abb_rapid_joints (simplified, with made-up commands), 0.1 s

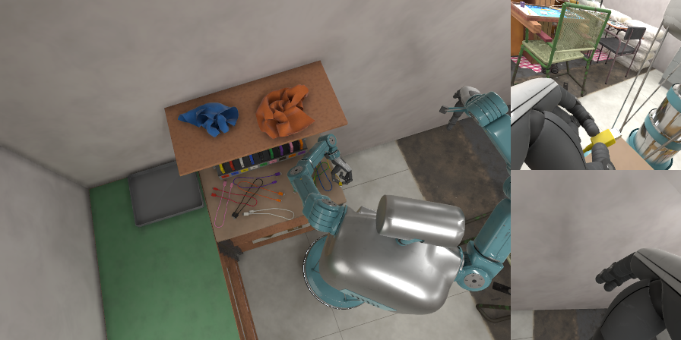R joints 136 7 -80 62 -90 102 -124, 472 -23 654, 0 0 -100, 100 0 0, 96, tips 15 -12 123, 21 106 124, 4 106 125. L joints 36 32 -47 58 100 -98 -45, 313 209 53, -82 -12 -56, -23 97 12, 4, tips 18 -34 106, 18 -60 108, 7 -45 64. Torso joints 409. Base. Camera -225 274 1653, 27 21 -94, 39 -92 -9
T_ROB_R: MoveAbsJ [135.9,6.5,-80.1,61.8,-90.0,102.0,-124.3], v10, fine, tool0;
T_ROB_R: g_MoveTo 96.0;
T_ROB_R: Set_thumb [15.0,-12.0,123.1];
T_ROB_R: Set_index [21.2,105.6,124.3];
T_ROB_R: Set_middle [4.0,106.3,125.3];
T_ROB_L: MoveAbsJ [36.5,31.7,-46.6,57.7,100.3,-97.5,-45.0], v10, fine, tool0;
T_ROB_L: g_MoveTo 3.6;
T_ROB_L: Set_thumb [17.9,-33.6,106.1];
T_ROB_L: Set_index [18.5,-59.7,108.2];
T_ROB_L: Set_middle [6.5,-44.8,63.6];
Set_torso [408.9];
Set_base [0.0,0.0,0.0];

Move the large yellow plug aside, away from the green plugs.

T_ROB_L: MoveAbsJ [40.1,24.9,-52.7,47.4,94.4,-102.4,-56.6], v500, fine, tool0;
T_ROB_L: g_MoveTo 0.0;
T_ROB_L: Set_thumb [18.9,-40.6,103.1];
T_ROB_L: Set_index [19.5,-52.7,105.2];
T_ROB_L: Set_middle [6.6,-44.6,63.2];
Set_base [0.1,0.2,0.0];
